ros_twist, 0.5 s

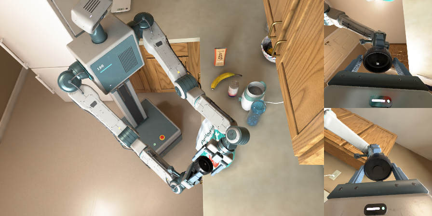R 779 -49 1216, 22 57 79, 38 -80 47, 77. L 781 -44 1224, -16 -70 -69, 90 19 -40, 91. Camera 950 -231 2242, -44 21 -87, 66 74 -15

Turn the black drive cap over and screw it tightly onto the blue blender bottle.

right_twist: {linear: {x: 0.000, y: 0.000, z: 0.000}, angular: {x: 0.00, y: 0.00, z: 0.00}}
right_gripper: {position: 0.067}
left_twist: {linear: {x: 0.006, y: 0.036, z: 0.023}, angular: {x: 0.04, y: -0.06, z: -0.03}}
left_gripper: {position: 0.094}
